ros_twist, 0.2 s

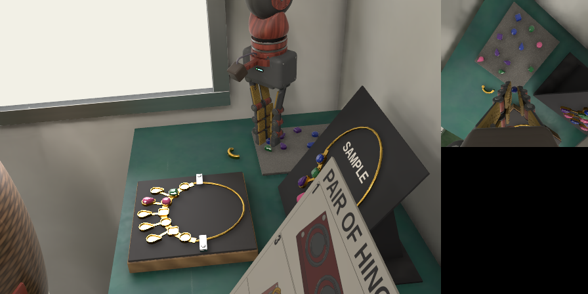R 505 440 80, 0 1 -100, 87 -49 0, 14. Camera 660 -314 567, -27 79 -55, 96 29 -6

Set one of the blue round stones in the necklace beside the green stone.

twist: {linear: {x: -0.186, y: -0.188, z: 0.001}, angular: {x: -0.01, y: 0.00, z: -0.25}}
gripper: {position: 0.011}
